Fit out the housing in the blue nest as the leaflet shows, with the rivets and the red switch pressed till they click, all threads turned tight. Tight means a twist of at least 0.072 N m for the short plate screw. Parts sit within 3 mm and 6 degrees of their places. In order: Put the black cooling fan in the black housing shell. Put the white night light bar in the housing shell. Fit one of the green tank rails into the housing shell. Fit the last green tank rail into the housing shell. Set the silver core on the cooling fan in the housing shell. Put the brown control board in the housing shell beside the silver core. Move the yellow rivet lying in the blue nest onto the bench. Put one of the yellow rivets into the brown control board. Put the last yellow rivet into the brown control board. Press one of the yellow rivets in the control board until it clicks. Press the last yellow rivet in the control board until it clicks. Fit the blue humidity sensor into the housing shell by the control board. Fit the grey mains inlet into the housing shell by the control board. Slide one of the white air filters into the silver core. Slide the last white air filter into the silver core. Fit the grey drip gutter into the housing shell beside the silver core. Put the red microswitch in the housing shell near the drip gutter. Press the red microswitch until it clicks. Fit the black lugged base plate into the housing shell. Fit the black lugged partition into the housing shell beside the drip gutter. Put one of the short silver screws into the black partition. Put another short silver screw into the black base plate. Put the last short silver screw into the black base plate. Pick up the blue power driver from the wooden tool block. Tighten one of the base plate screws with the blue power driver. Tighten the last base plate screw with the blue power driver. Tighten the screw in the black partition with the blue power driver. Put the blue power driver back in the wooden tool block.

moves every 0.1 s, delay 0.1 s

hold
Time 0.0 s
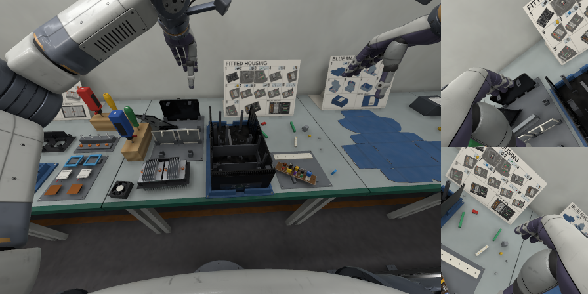C547 R590545344500600500494500600096t515488623i521606624m504606625r487607622l472604602e627512247 L478551369500600500506500400096t515512623i521394624m504394625r487393622l472396602e410535308 E496548

E503506
E510519
E516529
E515527
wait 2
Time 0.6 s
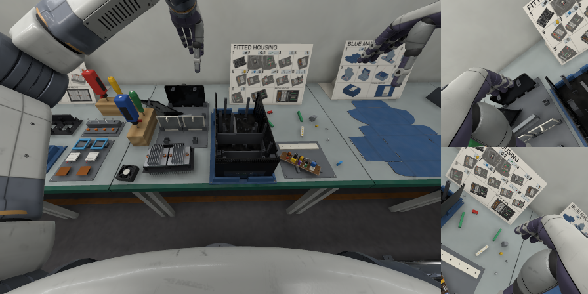C552 R595544341500600500499500600096t515488623i521606624m504606625r487607622l472604602e628510242 L484550371500600500501500400096t515512623i521394624m504394625r487393622l472396602e414533313 E499553

hold
hold
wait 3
R500496500e500496500 L500497500e500496500
R500489500e500489500 L500489500e500489500
R500481500e500481500 L500480500e500481500
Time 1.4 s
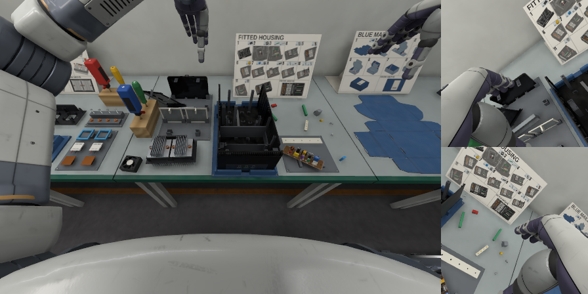C554 R597543340500600500501500600096t515488623i521606624m504606625r487607622l472604602e628509240 L486549371500600500500500400096t515512623i521394624m504394625r487393622l472396602e415533315 E500554

R500474500e499476500 L500473500e501476500
R500471500e499475500 L500472500e501474500
R500473500e499475500 L500473500e501475500
R500477500e500476500 L500476500e500477500
R500478500e500477500 L500478500e500477500
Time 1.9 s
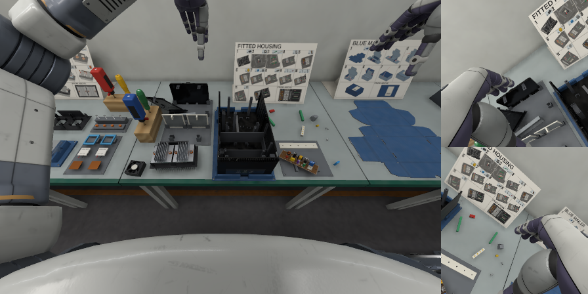C554 R597541340500600500501500600096t515488623i521606624m504606625r487607622l472604602e628509240 L486547371500600500500500400096t515512623i521394624m504394625r487393622l472396602e416532315 E500554

R500482500e501480500 L500482500e499479500
R500489500e502486500 L500489500e498486500
R500497500
hold
hold
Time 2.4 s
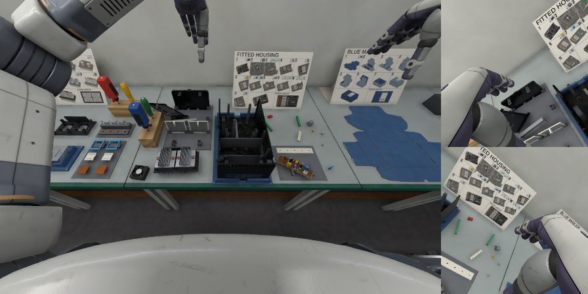C554 R597543340500600500501500600096t515488623i521606624m504606625r487607622l472604602e628510240 L486549371500600500500500400096t515512623i521394624m504394625r487393622l472396602e416533315 E500554

hold
hold
L492508495t500492501i500507501m500508500r500508500l500506503
L484519490500501500500t500489501i500512501m500512500r500512500l500509505
L474531485t500493501i500507501m500511500r500511500
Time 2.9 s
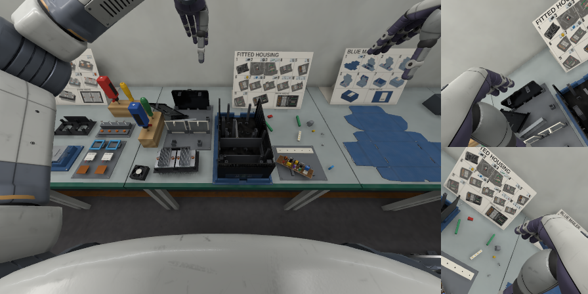C554 R597543340500600500501500600096t515488623i521606624m504606625r487607622l472604602e628510240 L485550371500600500500500400096t515510624i521397625m504396625r488395622l472397603e414533315 E500554

L469537481500502500500t500495500i500504500m500505500r500505500l500501501
L465541479t500495501i500502500m500501500r500502500l501502501
L464542478500502500500t500486501i500507501m500502500
L464542478499502500500t500496500i500501500e457524473
L465542478499502500500t500490500i500505500m500504500e459522470
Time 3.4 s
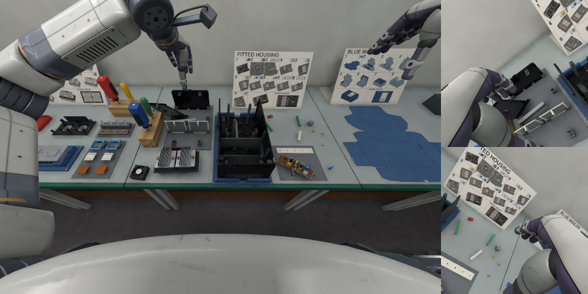C554 R597543340500600500501500600096t515488623i521606624m504606625r487607622l472604602e628510240 L471568362500600500497500400074t515496625i521408626m504406625r488406622l473405607e396546307 E500554

L465542478500502500500t500507499i500498499m500499500e461519467
L465542477500502500500
L465541478m500498500
L465542478499502500500
L465543478i500499500
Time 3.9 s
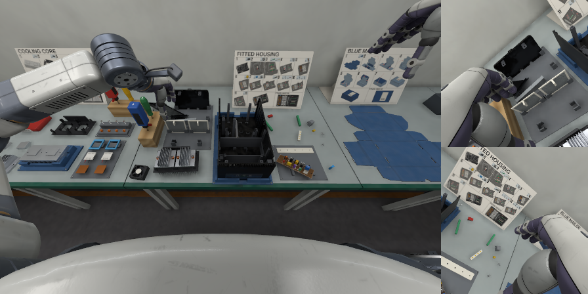C554 R597543340500600500501500600096t515488623i521606624m504606625r487607622l472604602e628509240 L453588350500600500494500400076t515499624i521408625m504407625r488406622l473405607e377555291 E500554

L465543478500502500500
L464543478500502500500
L464542478
L464542478500502500500
L465542478
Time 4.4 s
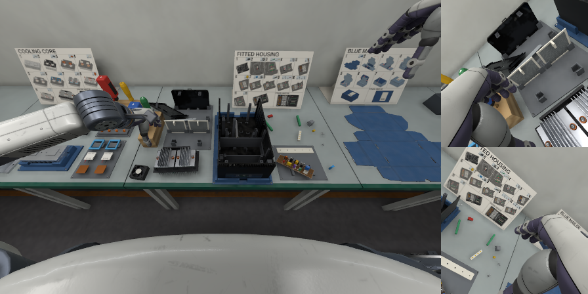C554 R597543340500600500501500600096t515488623i521606624m504606625r487607622l472604602e628509240 L435610340500600500490500400078t515500624i521407625m504407625r488406622l473405607e364561268 E500554

L465542478500502500500
L465542478
L466541479500502500500
L468538480
L474531484500501500500
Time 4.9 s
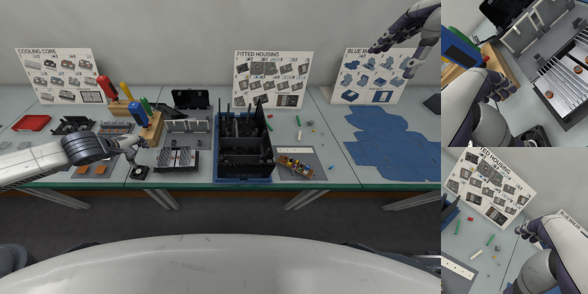C554 R597543340500600500501500600096t515488623i521606624m504606625r487607622l472604602e628509240 L418631329500600500487500401078t515500624i521407625m504407625r488406622l473405607e358558248 E500554

L481523488500501500500
L490512494
hold
hold
hold
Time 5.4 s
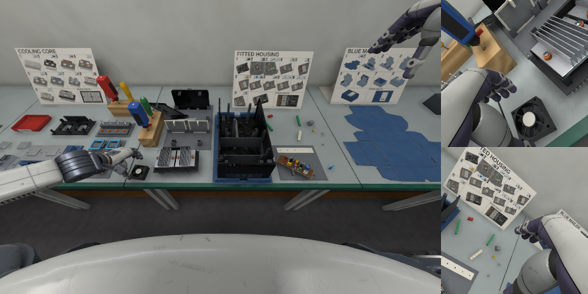C554 R597543340500600500501500600096t515488623i521606624m504606625r487607622l472604602e628509240 L410640324500600500485500401078t515500624i521407625m504407625r488406622l473405607e357556242 E500554

L504507500500499500500
L508515499500498500500
L508519499
L505517499
L502515500
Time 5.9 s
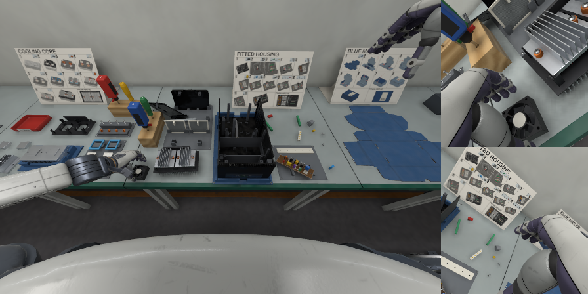C554 R597543340500600500501500600096t515488623i521606624m504606625r487607622l472604602e628509240 L412646323500600500487500401078t515500624i521407625m504407625r488406622l473405607e358558245 E500554

L500513499
L500508500
hold
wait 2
Lt500495500i500505500m500505500r500505500l500504502
hold
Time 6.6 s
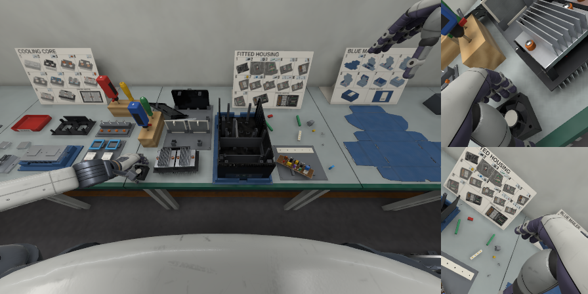C554 R597543340500600500501500600096t515488623i521606624m504606625r487607622l472604602e628509240 L412650323500600500487500401078t515500624i521407625m504407625r488406622l473405607e358561247 E500554

Lt500495500i500505500m500505500r500505500l500504501
Lt500495500i500505500m500505500r500505500l500507501
Lt500495500i500505500m500505500r500505500
Lt500495500i500505500m500505500r500505500l500505500
Lt500495500i500505500m500505500r500505500l500504500
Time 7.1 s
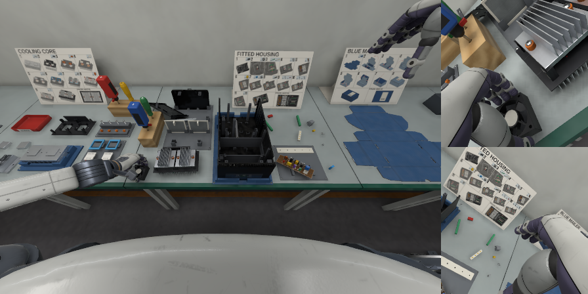C554 R597543340500600500501500600096t515488623i521606624m504606625r487607622l472604602e628509240 L412650323500600500487500401062t515492624i521415625m504415625r488414622l473415609e358561247 E500554

Lt500495500i500505500m500505500r500505500l500504500
Li500502500m500501500r500505500
Lt500484498i500507499m500503499r500501500
Lt501473496i500512499m500505499r500502500
Lt501470494i500514498m500507498r500503500
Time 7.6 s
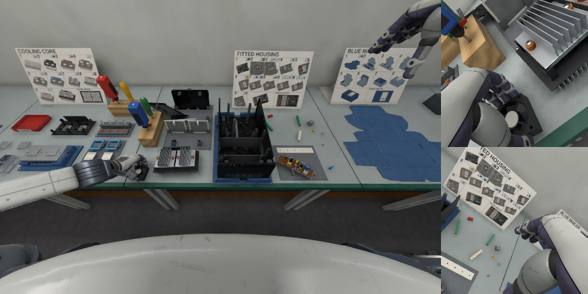C554 R597543340500600500501500600096t515488623i521606624m504606625r487607622l472604602e628509240 L412650323500600500487500401056t516490624i521419625m504418625r488419622l473420609e358561247 E500554

L500498500t501469494i500517498m500510498l500502500
L500494500t501470494l500503500
L500488500
L500482500r500504499
L500478500
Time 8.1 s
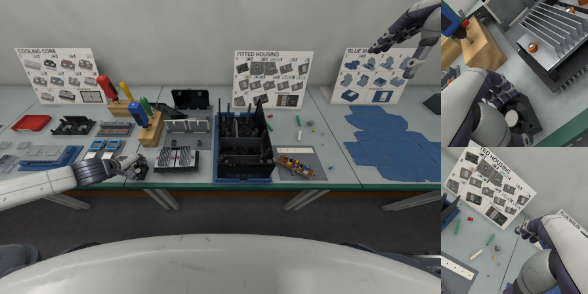C554 R597543340500600500501500600096t515488623i521606624m504606625r487607622l472604602e628509240 L412649323500600500487500401054t516488624i521419625m504418625r487418622l473422609e358560246 E500554

L500476500
L500481500
L500490500
hold
hold
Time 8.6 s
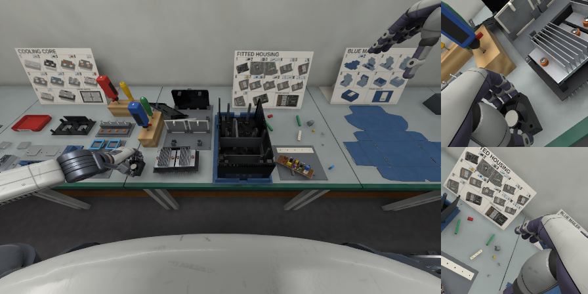C554 R597543340500600500501500600096t515488623i521606624m504606625r487607622l472604602e628509240 L412639323500600500487500401054t516488624i521419625m504419625r487419621l473423609e357556243 E500554

L500488501
L500473500t500470494r501504500
L500457500500499500500
L501448500500500500500
L508444502499503500500
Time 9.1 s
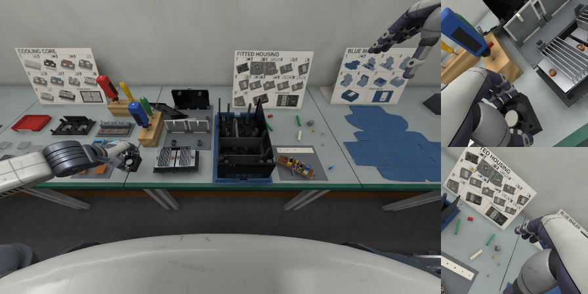C554 R597543340500600500501500600096t515488623i521606624m504606625r487607622l472604602e628509240 L412627323500600500488500401054t516488624i521419625m504419625r488418622l473423609e357553240 E500554

L517447504499507500500
L531459507500512500500
L543473510500517500500
L552487511500520499500e504513545
L553495511499520499500e508513549
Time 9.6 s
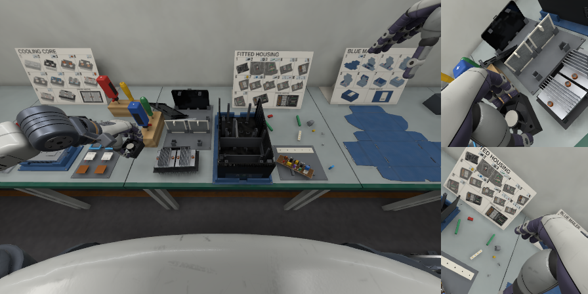C554 R597543340500600500501500600096t515488623i521606624m504606625r487607622l472604602e628509240 L426607326500600500470500405054t516488624i521419625m504419625r488418622l473423609e357554244 E500554

L553499511500520499500e513513551
L553501510500520500500e515513551
L553500511500520500500e518511551
L553499511500520499500e524512551
L553500511500520499500e526513548
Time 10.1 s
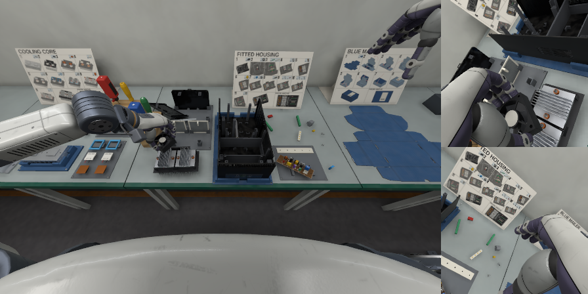C554 R597543340500600500501500600096t515488623i521606624m504606625r487607622l472604602e628510240 L452606331500600499439499421054t516488624i521419625m504419625r488418622l473423609e364560269 E500554

L553500511500520499500e528511546
L552500511500520499500e532507545
L552499511500520499500
L553499510500520499500
L553500510500520500500
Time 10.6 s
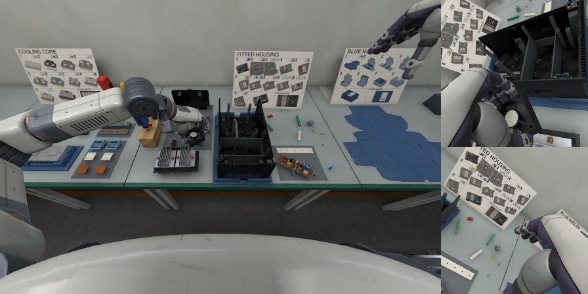C554 R597543340500600500501500600096t515488623i521606624m504606625r487607622l472604602e628509240 L479606337501600498415500447054t516488624i521419625m504419625r488418622l473423609e379565292 E500554

L553500511500520500500
L553500511501520499500
L552499511501520499500
L552500511500520499500
L552504511500520500500e553502523
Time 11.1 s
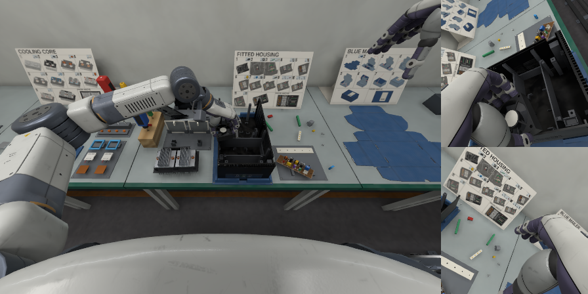C554 R597543340500600500501500600096t515488623i521606624m504606625r487607622l472604602e628509240 L505606342501600498402500479054t516488624i521419625m504419625r488418622l473423609e402568310 E500554

L549512510500519500500e552504518
L536527507501513500500
L519540503500507499500
L506541501
L500531500
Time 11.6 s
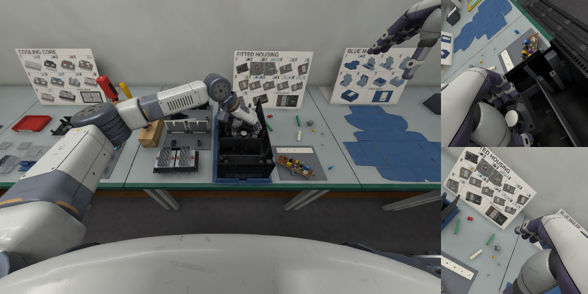C554 R597543340500600500501500600096t515488623i521606624m504606625r487607622l472604602e628509240 L522616345500600497400500502054t516488624i521419625m504419625r488418622l473423609e423573317 E500554

L499517500501500500500t499470494i499517498m501509499
hold
hold
hold
hold
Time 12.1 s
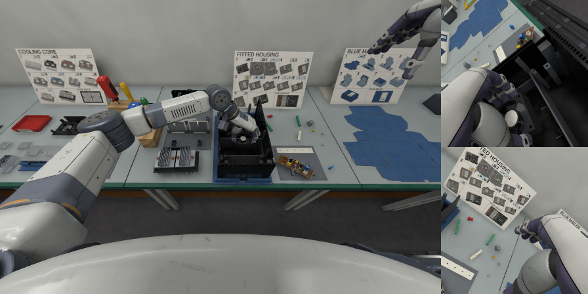C554 R597543340500600500501500600096t515488623i521606624m504606625r487607622l472604602e628510240 L523624345500600498400500503054t515488624i521419625m505418626r488418622l473423609e425578316 E500554

hold
L500509500
L501519499500499500500
L500526498
L500525498501499500500t502470494
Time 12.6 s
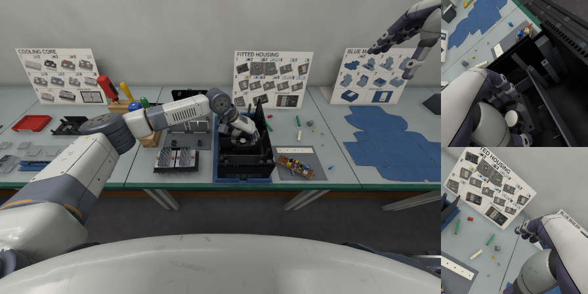C554 R597543340500600500501500600096t515488623i521606624m504606625r487607622l472604602e628510240 L523629345500600498400500502054t514488624i521419625m505418626r488418622l473423609e425579315 E500554

L500524499501499500500e500509496
L500524499501499500500e500509496
L500524499e501510496
L500524498501499500500e501511496
L500518499
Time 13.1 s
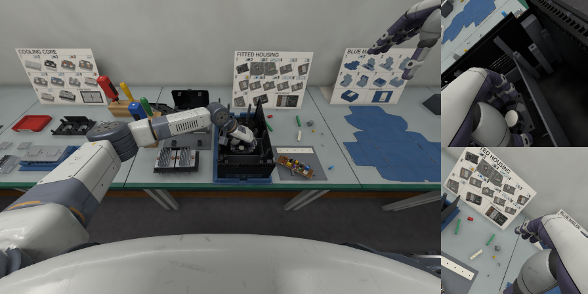C554 R597543340500600500501500600096t515488623i521606624m504606625r487607622l472604602e628510240 L523642345500600499400500501054t515488624i521419625m505418626r488418622l473423609e425585313 E500554

L500511500
L500506500
L500503499
hold
L500501499
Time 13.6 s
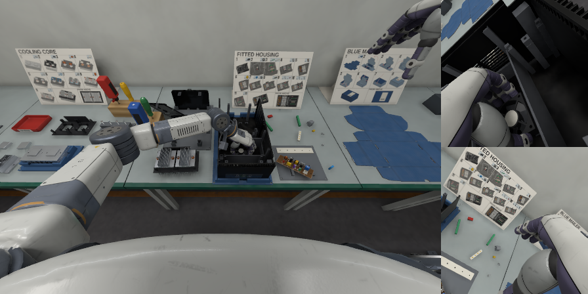C554 R597543340500600500501500600096t515488623i521606624m504606625r487607622l472604602e628510240 L523646344500600500400500500054t515488624i521419625m505418626r488418622l473423609e426587312 E500554

L501501500
hold
L501501501
L500500501
L499500501
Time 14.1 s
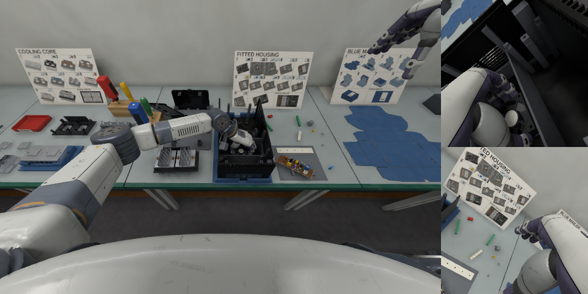C554 R597543340500600500501500600096t515488623i521606624m504606625r487607622l472604602e628510240 L523647345500600499400500500054t515488624i521419625m505418626r488418622l473423609e426588312 E500554

L499500500
L499502500
L500504500
L500504500
L500504500
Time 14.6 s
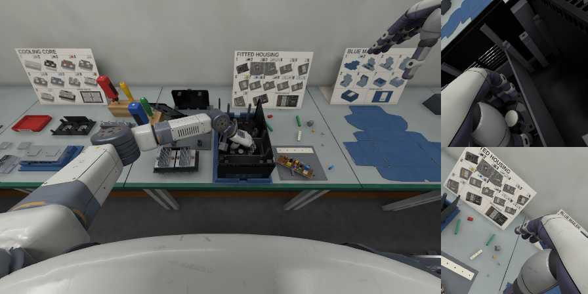C554 R597543340500600500501500600096t515488623i521606624m504606625r487607622l472604602e628510240 L523647345500600499400500500054t515488624i521419625m505418626r488418622l473423609e426588312 E500554

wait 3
L500500500t502477497i500512499m500507499r500503500
Lt500492500i500504500m500502500r500501500
Lt500501500i500499500m500499500r500499500l500499500
Lt500503500i500497500m500497500r500497500l500496500
Lt500504500i500495500m500495500r500495500l500495500
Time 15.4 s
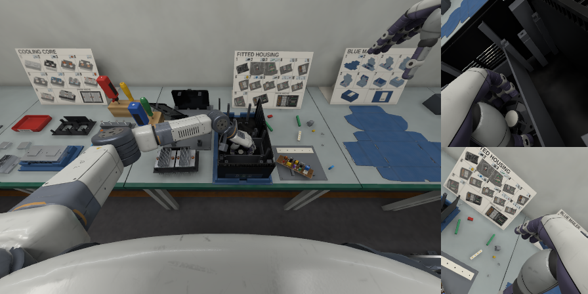C554 R597543340500600500501500600096t515488623i521606624m504606625r487607622l472604602e628510240 L523648345500600500400500500058t515490625i521417626m505417626r488417622l473422609e426589312 E500554

Lt500508500i500491500m500492500r500492500l500488499
Lt500506500i500495500m500495500r500495500
Lt500503500
L500499500l500498500
L500493500t500499500
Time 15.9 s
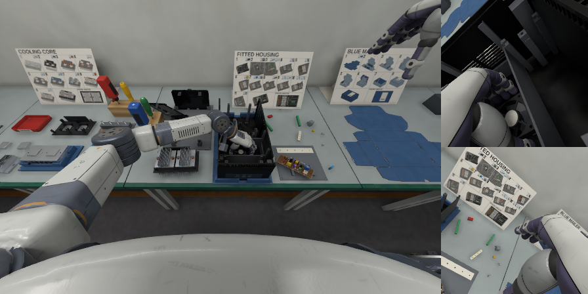C554 R597543340500600500501500600096t515488623i521606624m504606625r487607622l472604602e628510240 L523648345500600500400500500072t515497625i521410626m504410626r488410622l473409608e426589312 E500554

L500486500
L500475500
L500466500
L500454500e494476508
L500448500499500500500e494472509
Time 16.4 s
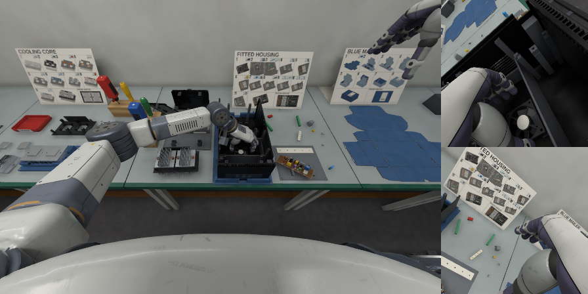C554 R597543340500600500501500600096t515488623i521606624m504606625r487607622l472604602e628510240 L523637344500600500400500500071t515496625i521410626m504410626r488410622l472409608e425585313 E500554

L500445500
L500449499
L500457500
L500470500
L500484500
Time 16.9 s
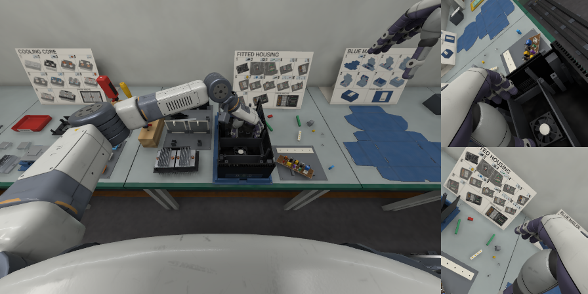C554 R597543340500600500501500600096t515488623i521606624m504606625r487607622l472604602e628510240 L523613344500600499400500500071t515496625i521410626m504410626r488410622l472409608e423572317 E500554

hold
hold
hold
B500497497
B500488489
B500475478
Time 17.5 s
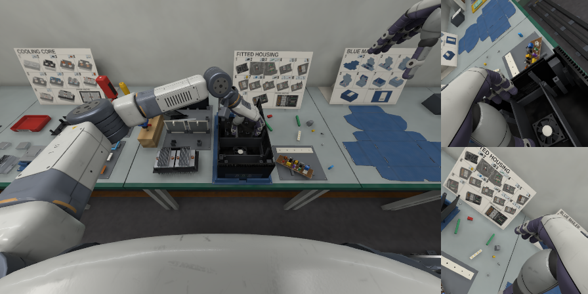C554 R597543340500600500501500600096t515488623i521606624m504606625r487607622l472604602e628510240 L523610344501600499400501500071t515496625i521410626m504410626r488410622l472409608e423570317 E500554

B500461466
B501450455
B503441447
B506436443
B509434441
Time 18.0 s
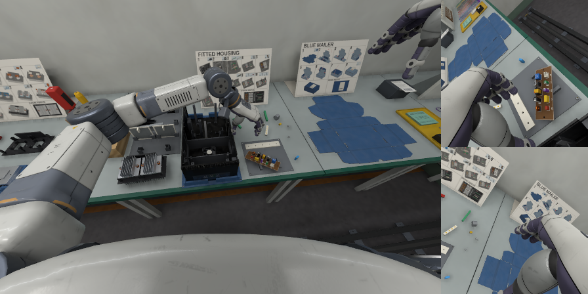C554 R597543340500600500501500600096t515488623i521606624m504606625r487607622l472604602e624510242 L523610344501600499400501500071t515496625i521410626m504410626r488410622l472409608e418570315 E500554

B511436442
B512441445
B513448452
B512459461
B510471472
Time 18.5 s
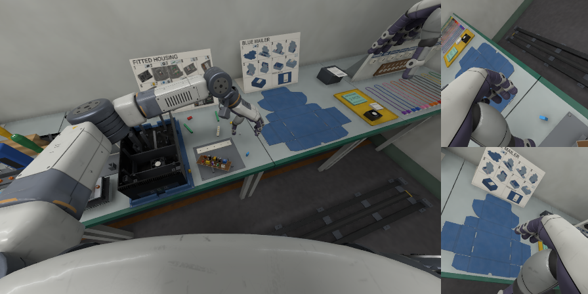C554 R597543340499600500501500600096t515488623i521606624m504606625r487607622l472604602e625510241 L523610344500600499400500500071t515496625i521410626m504410626r488410622l472409608e419570316 E500554

B506484483
hold
hold
hold
hold
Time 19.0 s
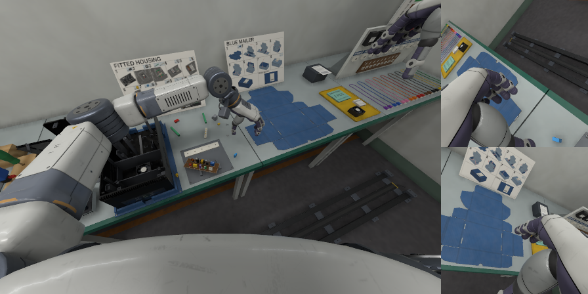C554 R597543340500600500501500600096t515488623i521606624m504606625r487607622l472604602e629510240 L523610344500600499400500500071t515496625i521410626m504410626r488410622l472409608e424570318 E500554

hold
hold
hold
hold
hold
